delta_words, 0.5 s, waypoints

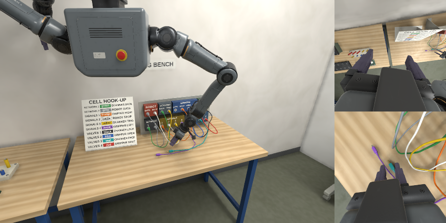R 33 634 1001, -52 84 11, 20 0 98, 28. L -681 29 1105, 2 99 10, 100 -2 0, 94. Base. Camera 714, 0 38 93, 100 0 0

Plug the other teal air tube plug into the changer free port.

R left 3 down 15 away 1 ccw 3 open 1 L right 0 tipaway 0 B500500500
